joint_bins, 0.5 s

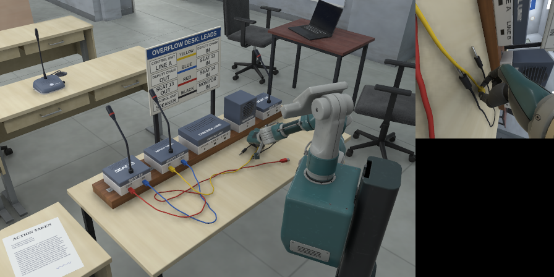R joints 17 88 -53 81 21 -34 47, 411 -701 18, -14 -61 -78, 97 -23 1, 2, tips 15 35 123, 19 60 124, 7 45 63, -10 43 56, -22 42 51. Torso joints 650. Base. Camera -28 891 1128, 34 -77 -55, -91 -41 0

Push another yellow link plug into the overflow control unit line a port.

129 134 129 133 135 127 124 0 129 128 128 128 127 128 128 128 128 128 128 128 128 128 128 128 128 128 128
